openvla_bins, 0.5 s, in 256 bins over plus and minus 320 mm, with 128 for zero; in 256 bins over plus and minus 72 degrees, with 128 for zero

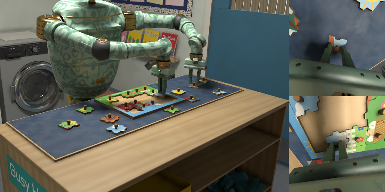R 84 -23 1601, -3 94 34, -71 -26 65, 11. L 266 -77 1787, -3 94 33, -92 -16 37, 28. Base. Camera 560, 3 -94 -34

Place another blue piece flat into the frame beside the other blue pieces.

128 131 129 128 128 128 0 128 131 129 128 128 128 0 128 128 128
